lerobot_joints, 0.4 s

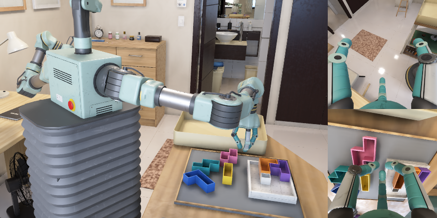R joints 74 72 -75 97 -131 111 -114, 444 -470 87, 0 -1 -100, 22 -98 1, 16, tips 0 -16 147, 13 8 146, -14 8 146. L joints -21 56 77 112 -119 119 -129, 312 539 272, 75 -34 -56, -15 -92 35, 142, tips 0 82 147, 71 -41 147, -71 -41 147. Torso joints 330. Base. Camera -563 -1094 655, 63 69 -34, 74 -67 2
{"right_j1.pos": 73.9, "right_j2.pos": 72.1, "right_j3.pos": -74.5, "right_j4.pos": 97.1, "right_j5.pos": -131.4, "right_j6.pos": 110.9, "right_j7.pos": -114.4, "right_grip.pos": 11, "right_thumb_x.pos": 0.0, "right_thumb_y.pos": -16.4, "right_thumb_z.pos": 146.8, "right_index_x.pos": 13.4, "right_index_y.pos": 8.1, "right_index_z.pos": 146.2, "right_middle_x.pos": -13.8, "right_middle_y.pos": 7.9, "right_middle_z.pos": 146.3, "left_j1.pos": -21.1, "left_j2.pos": 56.1, "left_j3.pos": 77.1, "left_j4.pos": 112.1, "left_j5.pos": -119.1, "left_j6.pos": 119.4, "left_j7.pos": -128.9, "left_grip.pos": 100, "left_thumb_x.pos": 0.0, "left_thumb_y.pos": 82.0, "left_thumb_z.pos": 146.6, "left_index_x.pos": 71.1, "left_index_y.pos": -41.1, "left_index_z.pos": 146.5, "left_middle_x.pos": -71.1, "left_middle_y.pos": -41.1, "left_middle_z.pos": 146.5, "t1.pos": 330.1, "forward.pos": 0.0, "left.pos": 0.0, "turn_left.pos": 0.0}

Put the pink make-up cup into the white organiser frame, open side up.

{"right_j1.pos": 73.4, "right_j2.pos": 71.5, "right_j3.pos": -76.8, "right_j4.pos": 100.7, "right_j5.pos": -129.9, "right_j6.pos": 107.4, "right_j7.pos": -130.3, "right_grip.pos": 11, "right_thumb_x.pos": 0.0, "right_thumb_y.pos": -16.3, "right_thumb_z.pos": 146.8, "right_index_x.pos": 13.5, "right_index_y.pos": 8.2, "right_index_z.pos": 146.1, "right_middle_x.pos": -13.4, "right_middle_y.pos": 8.0, "right_middle_z.pos": 146.5, "left_j1.pos": -21.1, "left_j2.pos": 56.1, "left_j3.pos": 77.1, "left_j4.pos": 112.1, "left_j5.pos": -119.1, "left_j6.pos": 119.4, "left_j7.pos": -128.9, "left_grip.pos": 100, "left_thumb_x.pos": 0.0, "left_thumb_y.pos": 82.0, "left_thumb_z.pos": 146.6, "left_index_x.pos": 71.1, "left_index_y.pos": -41.1, "left_index_z.pos": 146.5, "left_middle_x.pos": -71.1, "left_middle_y.pos": -41.1, "left_middle_z.pos": 146.5, "t1.pos": 330.1, "forward.pos": -0.1, "left.pos": 0.0, "turn_left.pos": 0.0}
